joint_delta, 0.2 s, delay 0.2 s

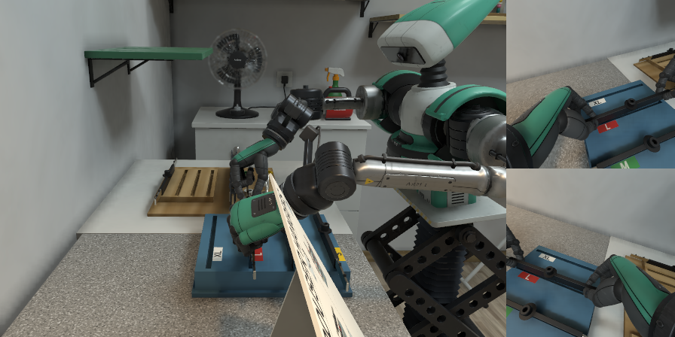R joints 97 -2 -84 80 52 -70 96, 523 235 92, -1 43 -90, 100 -1 -1, 0, tips 15 38 124, 16 55 125, 6 45 63, -10 43 56, -22 42 51. L joints 88 89 -76 91 117 -54 5, 524 419 89, 0 -50 -87, -100 0 0, 0, tips 15 -37 124, 17 -54 126, 7 -45 63, -10 -42 56, -22 -42 51. Torso joints 219. Base. Camera 552 1062 421, -4 -95 -30, -100 4 2

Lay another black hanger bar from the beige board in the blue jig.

R517498481498516512512500t502520492i504481492m500500500r500500500l500500500 L499500499494508497488501t502481492i503522490m500500500r500500500l500500500 B500500500
